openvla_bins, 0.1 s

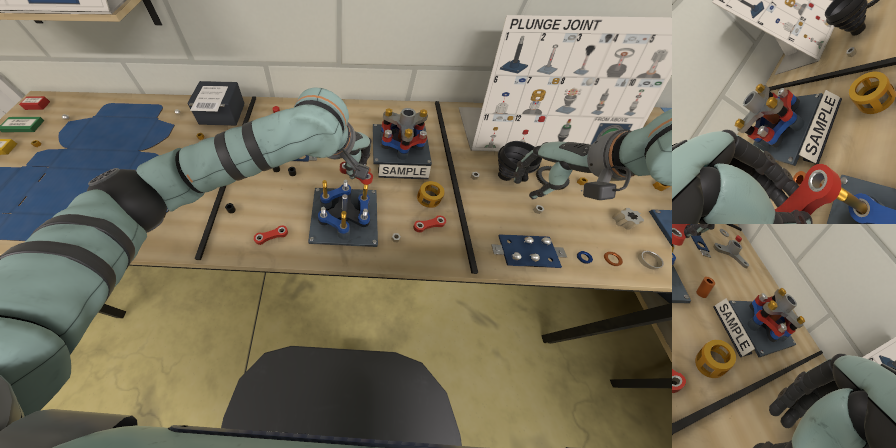R 346 -70 481, 1 52 86, -29 -82 50, 24, tips 13 21 105, 18 58 106, 3 58 105. L 42 -112 560, 2 51 86, -55 72 -42, 12, tips 13 -27 104, 17 -51 105, 4 -52 105. Base. Camera 541, -1 -52 -86

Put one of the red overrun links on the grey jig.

128 128 128 128 128 128 79 128 128 128 128 128 128 128 128 128 128 130 131 128 128 128 0 128 128 128 128 128 128 128 128 128 128 128 128
